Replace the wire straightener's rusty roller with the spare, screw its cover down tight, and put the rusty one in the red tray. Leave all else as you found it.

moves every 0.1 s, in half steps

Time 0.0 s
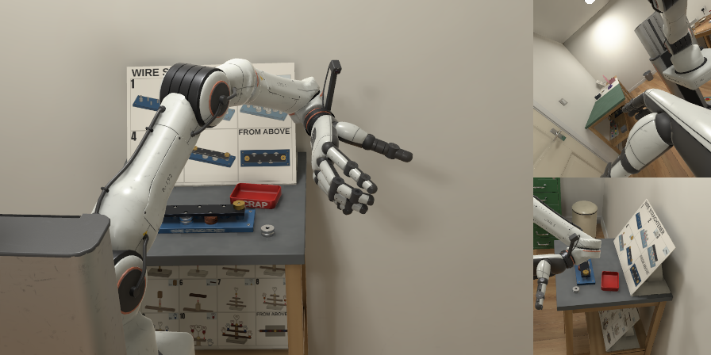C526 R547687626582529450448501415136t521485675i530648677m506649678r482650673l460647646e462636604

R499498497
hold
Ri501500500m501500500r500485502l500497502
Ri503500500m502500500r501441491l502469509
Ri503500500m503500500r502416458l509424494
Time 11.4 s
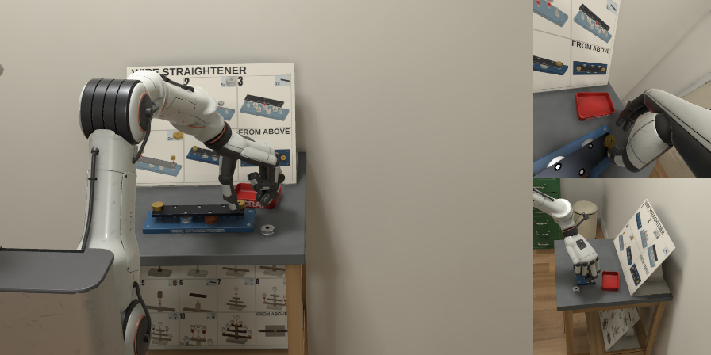C526 R479733691500600500586500551047t523528677i533597678m509597678r486557594l470555585e434631577

R526498534t498509499
R507498543t503510499
R480496537t507509500
R462498524t509503500
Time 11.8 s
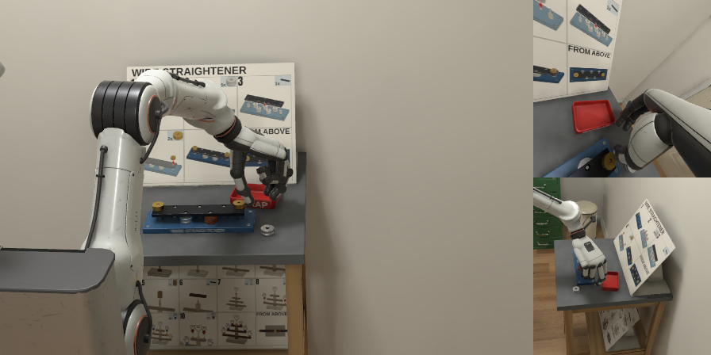C526 R483733699500600499586501551034t516541676i533597678m509597678r486557594l470555585e435635584

R455498501t508498501
R456498480t505494501
R471498462t502489502
R492500455t497489502
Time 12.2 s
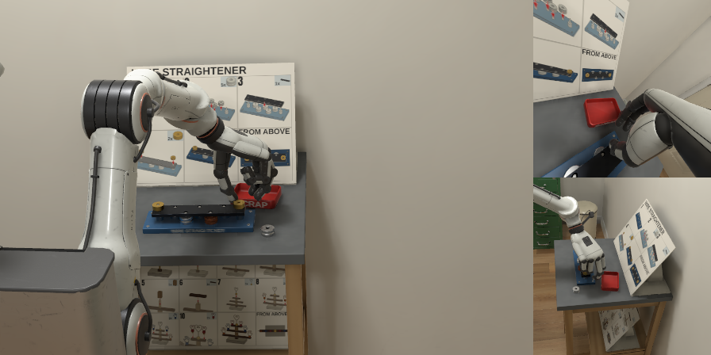C526 R475733697501600500586499551034t528542676i533597678m509597678r486557594l470555585e432633580

R519500460t494490501
R537500473t493495501
R544498496t494500500
R541498517t496505499
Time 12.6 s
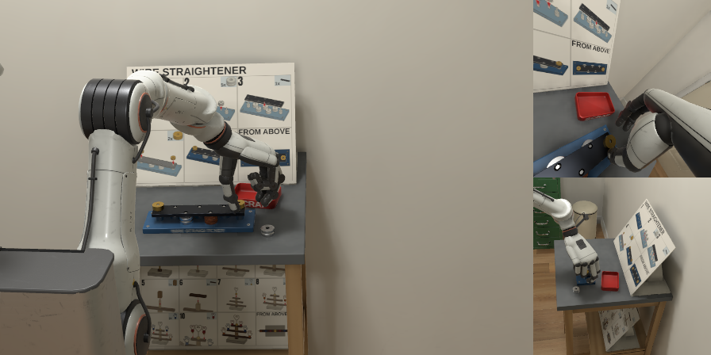C526 R481733692500600500586500551047t520528678i533597678m509597678r486557594l470555585e434631577

R524498533t499507499
R505498542t503509499
R482496538t507508500
R463498527t511505500
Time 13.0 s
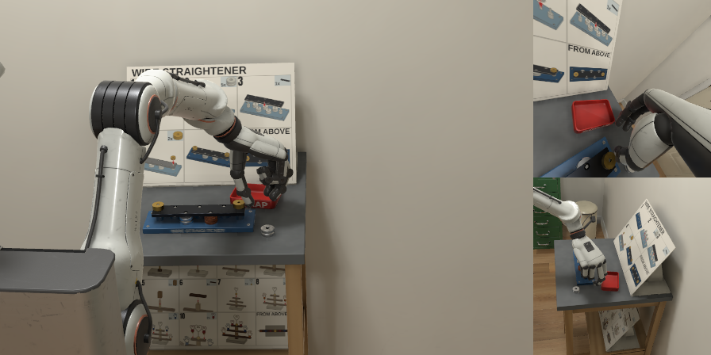C526 R484733698500600499586501552039t511537676i533597678m509597678r486557594l470555585e435635583

R452498504t512498501
R454500481t507494501
R471498462t503490502
R492498455t498490502
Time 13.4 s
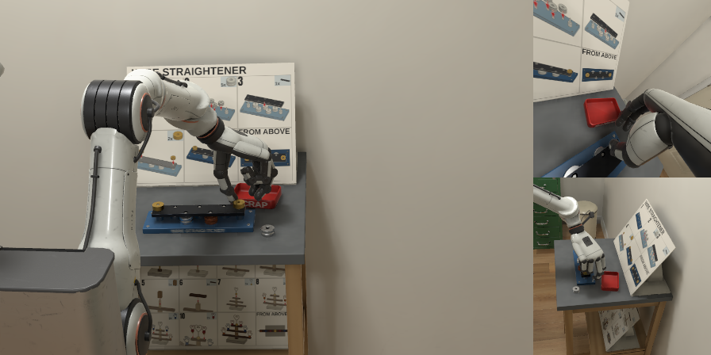C526 R475733698501600500586500551033t527543675i533597678m509597678r486557594l470555585e432633581

R519500460t496491502
R537500473t493495501
R544500496t493501500
R541498517t494506499
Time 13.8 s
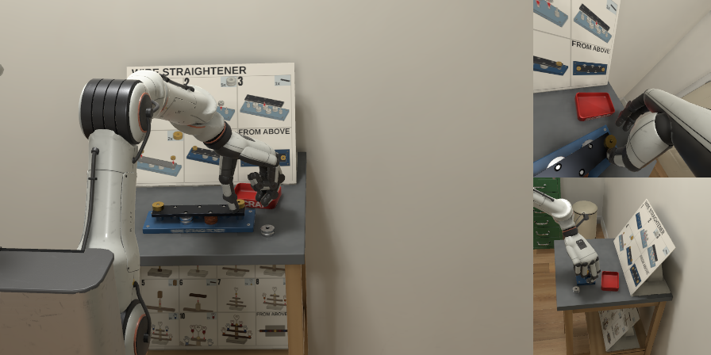C526 R481733692500600500586500551049t522526678i533597678m509597678r486557594l470555585e434631577

R527498532t497509498
R507498543t502511498
R482496538t507510499
R461498526t509505500
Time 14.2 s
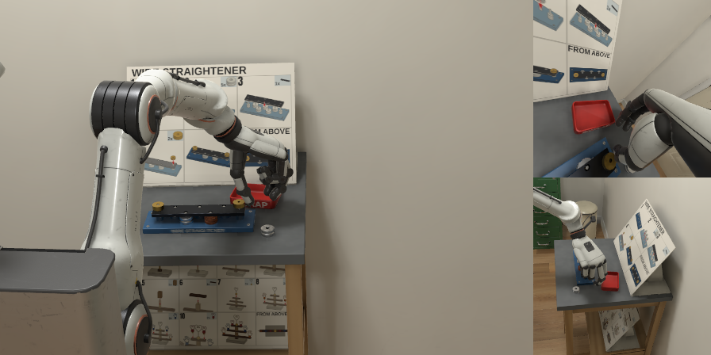C526 R483733699500600499586501552035t515540675i533597678m509597678r486557594l470555585e435635583

R453500502t509499501
R456500482t506494502
R473498463t502490502
R490498456t498490502
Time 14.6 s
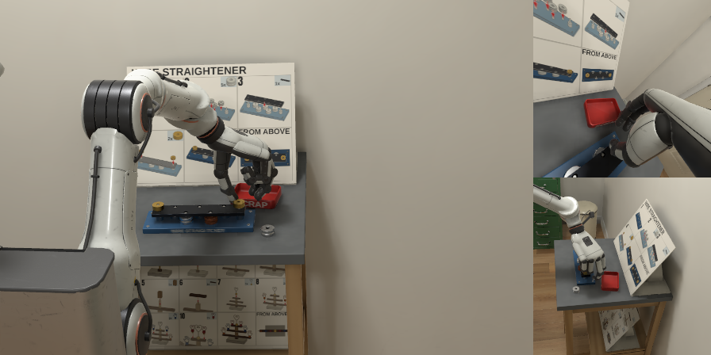C526 R475733697501600500586500551034t528542676i533597678m509597678r486557594l470555585e432633581

R500500467t495491501
Rt493495501
Rt495498500
Rt498502500
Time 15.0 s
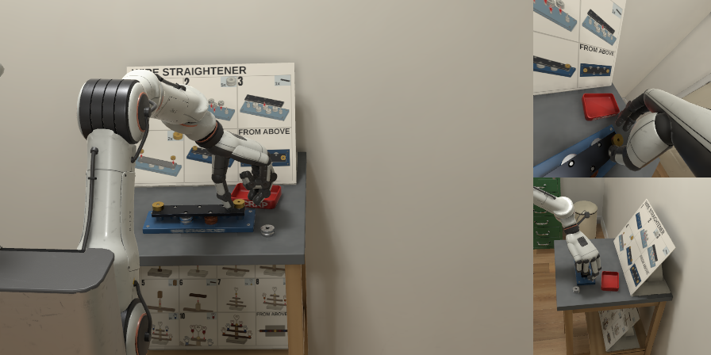C526 R475733693500600500586500551043t522532677i533597678m509597678r486557594l470555585e432631578

R502498496
R517498488t500503499
R534496483t500503499
R544496496
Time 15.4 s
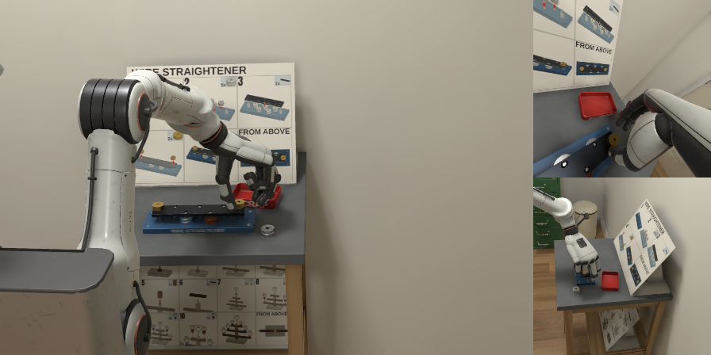C526 R478733692500600499586500551045t522531677i533597678m509597678r486557594l470555585e433631577

R542498515t500507499
R526498534t501508499
R505498542t504509499
R480496537t506506500
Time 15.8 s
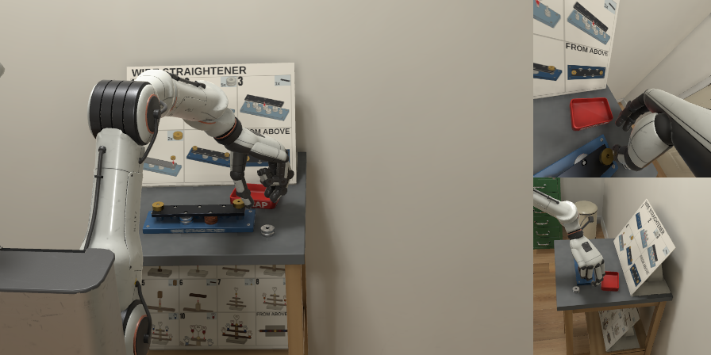C526 R484733697500600499586501551036t517539676i533597678m509597678r486557594l470555585e436634582

R462498524t507501501
R455500501t506497501
R458500481t502494501
R476498462t499493501
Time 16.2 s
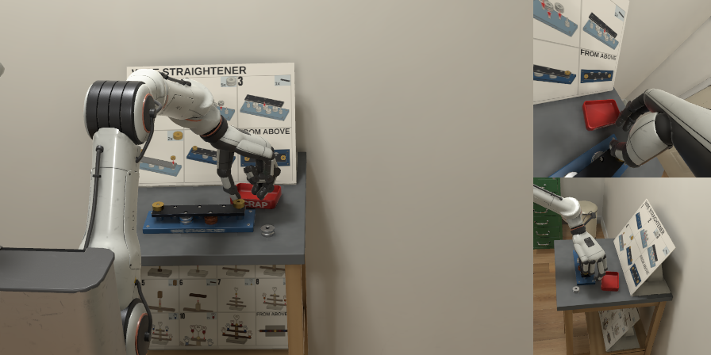C526 R476733699500600500586500551034t526541676i533597678m509597678r486557594l470555585e433634582

R496498456t497494501
R520498461t495496500
R536498475t495499500
R544498496t496502500
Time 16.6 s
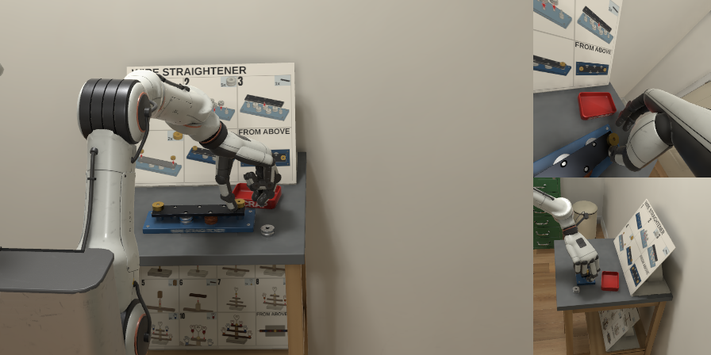C526 R478733691500600500586500551044t522532677i533597678m509597678r486557594l470555585e433631576

R541498517t498504500
R526498530t501505499
R513498533t503504499
R515498525
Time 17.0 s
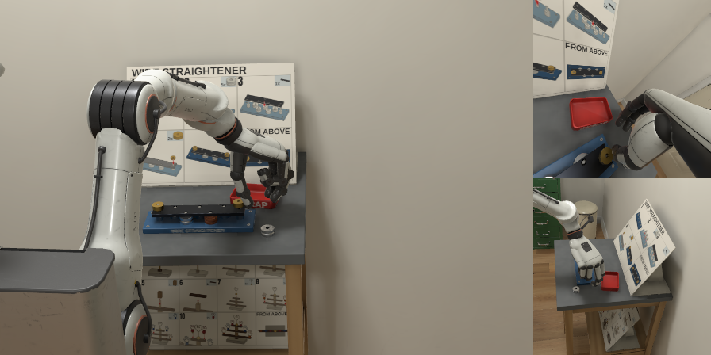C526 R485733696500600499586501551038t518537676i533597678m509597678r486557594l470555585e436634581

R520498509t504500500
R512498475t501499500
R491498443
R464496444
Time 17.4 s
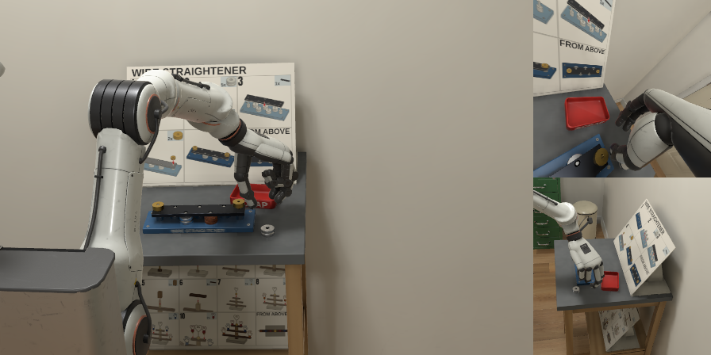C526 R486733692500600499586500551039t521536676i533597678m509597678r486557594l470555585e436632578

R444496465
R435498496
R443498522
R466500522
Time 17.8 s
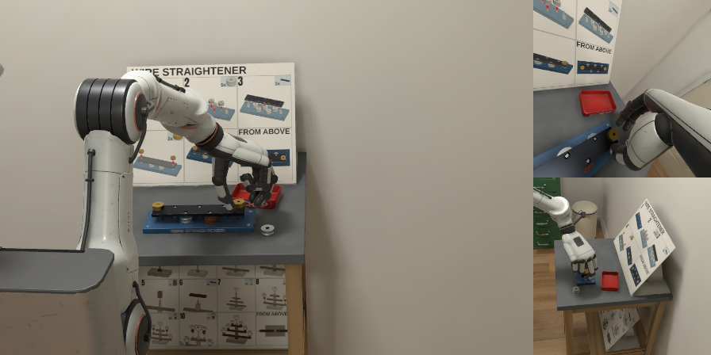C526 R475733690501600500586499551039t521536676i533597678m509597678r486557594l470555585e431630575

R489500506
R498498499
hold
hold
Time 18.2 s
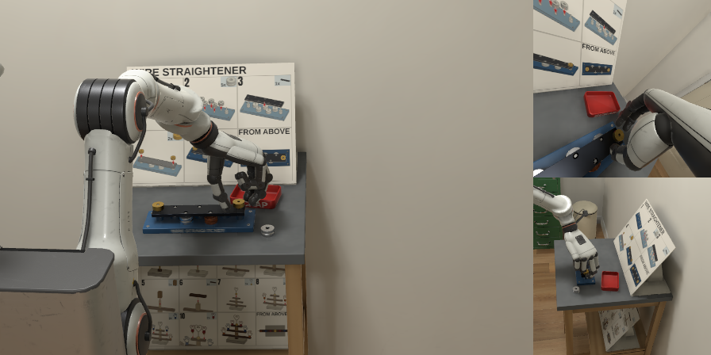C526 R473733692500600500586500551039t521536676i533597678m509597678r486557594l470555585e431631576

hold
R529498496
R553500496
R557500505
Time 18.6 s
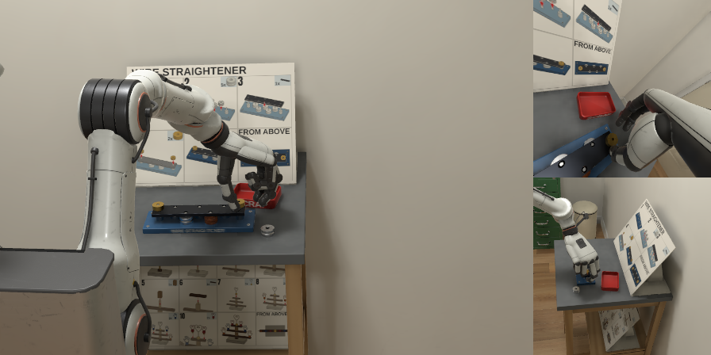C526 R479733691500600499586500551043t520533677i533597678m509597678r486557594l470555585e433631577

R544498518
R524498533t503504500
R503500541t504504500
R480498537
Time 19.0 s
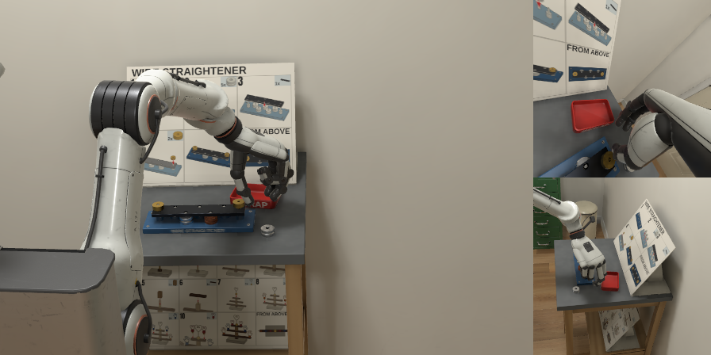C526 R484733699500600499586501551036t520540676i533597678m509597678r486557594l470555585e436634582

R462496524t505498501
R454498499
R457500478t501494502
R476498462t498494501
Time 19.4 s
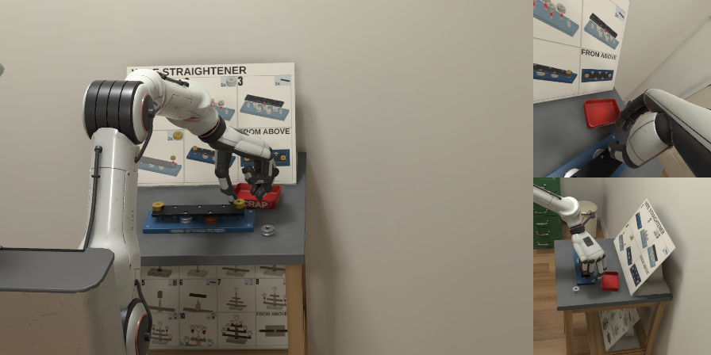C526 R475733698501600500586500551038t526537677i533597678m509597678r486557594l470555585e433634582

R494498455t497495501
R518498462t496498500
R536498475t496500499
R543500498t497502499
